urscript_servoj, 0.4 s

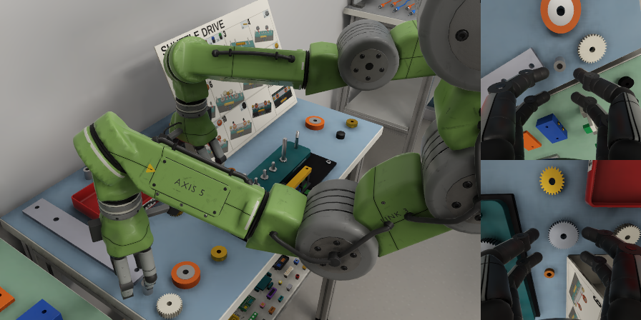R joints -29 17 50 24 35 -111 65, 541 54 931, 0 -1 -100, 100 0 0, 53, tips 18 -35 147, 18 34 147, -18 35 147, -18 -35 147. L joints 19 -13 46 75 53 -138 3, 446 327 933, 0 0 -100, -86 50 0, 30, tips 18 23 147, 18 -23 147, -18 -23 147, -18 22 147. Torso joints 823. Base. Camera 35 637 1530, 45 -67 -59, -82 -57 2
servoj([-0.5025, 0.2942, 0.8674, 0.4258, 0.6196, -1.9338, 1.1278]) # right
rq_move(148) # right
set_thumb([0.018, -0.035, 0.147]) # right
set_index([0.018, 0.034, 0.147]) # right
set_middle([-0.018, 0.035, 0.147]) # right
set_ring([-0.018, -0.035, 0.147]) # right
servoj([0.3389, -0.2298, 0.8074, 1.3138, 0.9166, -2.4111, 0.0522]) # left
rq_move(195) # left
set_thumb([0.018, 0.023, 0.147]) # left
set_index([0.018, -0.023, 0.147]) # left
set_middle([-0.018, -0.023, 0.147]) # left
set_ring([-0.018, 0.022, 0.147]) # left
set_torso([0.823])
set_base([0.000, 0.000, 0.0000])

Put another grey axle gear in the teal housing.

servoj([-0.5008, 0.2898, 0.8717, 0.4276, 0.6205, -1.9362, 1.1274]) # right
rq_move(146) # right
servoj([0.3355, -0.2329, 0.8100, 1.3148, 0.9172, -2.4119, 0.0566]) # left
set_ring([-0.018, 0.023, 0.147]) # left
